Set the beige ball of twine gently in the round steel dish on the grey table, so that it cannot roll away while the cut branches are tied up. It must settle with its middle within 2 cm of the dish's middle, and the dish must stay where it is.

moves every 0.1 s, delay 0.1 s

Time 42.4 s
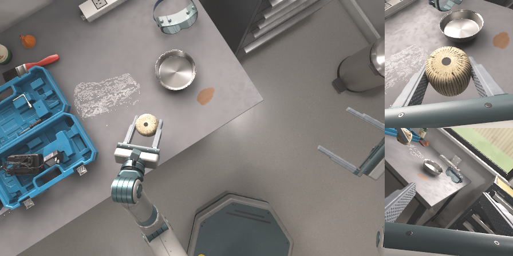C585 R606712269418518554543458580128e680755171 L466740280512560579599500485071e473768179

L529499564500496500500e575487564
L529499564500496501500e576481559
L529499564501496501500e577476554
L529500564500496501500e565474545
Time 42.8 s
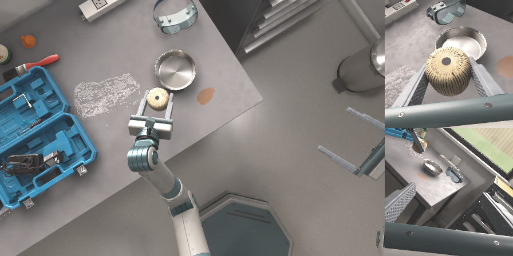C585 R606712269418518554543458580128e680755171 L474740302509560580599499489071e496764202

L528504559500496501500e557473537
L524508552e543477527
L519514539
L513517527501499500500
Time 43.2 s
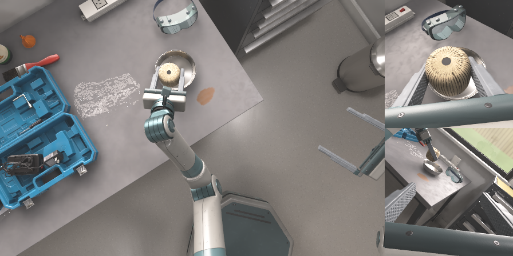C585 R606712269418518554543458580128e680755171 L483741323505560580600500493071e515755216

L507515514
L503509505
hold
hold
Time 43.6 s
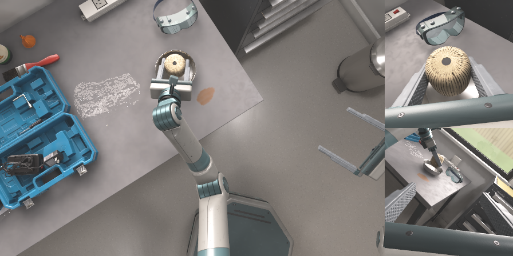C585 R606712269418518554543458580128e680755171 L486745330505560580600500494071e520754217

hold
L500506499
L499513499
L499518499
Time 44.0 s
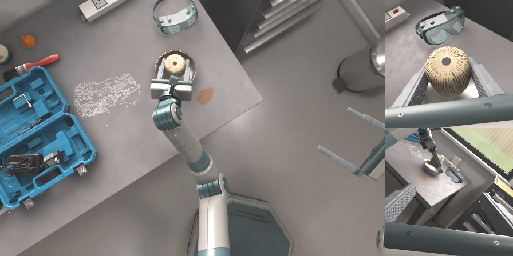C585 R606712269418518554543458580128e680755171 L486746330505560580600500494071e520754217

L499518499
L500515499
L501512499
L501509499
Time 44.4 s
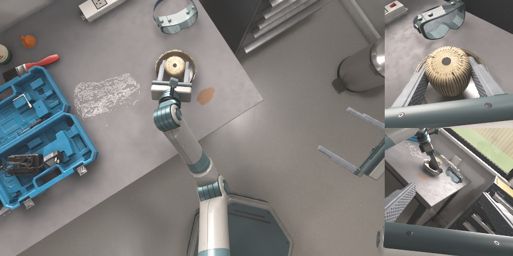C585 R606712269418518554543458580128e680755171 L486752330505560580600500494071e520756214

L500506499
hold
hold
hold
